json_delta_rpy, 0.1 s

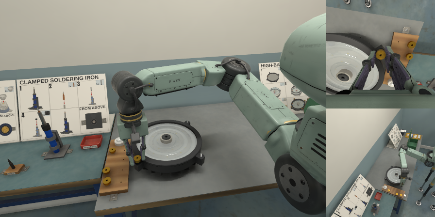R 467 366 101, 0 0 -100, -12 99 0, 24. Base. Camera 51 324 493, 88 -11 -47, -14 -99 -4

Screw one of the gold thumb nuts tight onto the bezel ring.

{"arm": {"rotation": {"roll": -0.5, "pitch": 0.0, "yaw": -13.0}, "grip": 0.15}}
